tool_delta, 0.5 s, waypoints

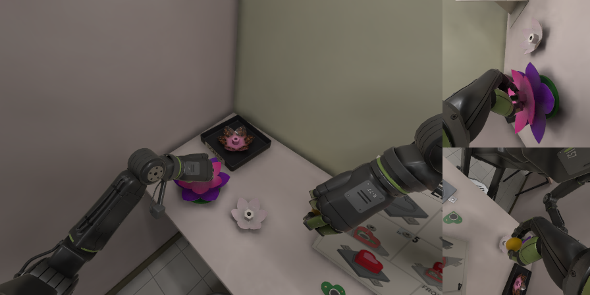R 199 398 183, -2 92 40, -82 21 -54, 28, tips 15 26 124, 24 69 125, 7 69 126, -10 43 56, -22 41 51. L -62 561 379, -2 85 53, -100 0 -3, 12, tips 15 -27 124, 15 -63 126, 7 -45 63, -11 -43 55, -22 -42 50. Base. Head 7 49. Camera 1418, 0 75 66, 100 0 0

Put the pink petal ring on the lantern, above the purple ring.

R500500500500500500485t501512497i498493498m500496499r500499501l501499501 L499500498500500500514t500508500i500489500m500500506r500501503l500501503 B501500500
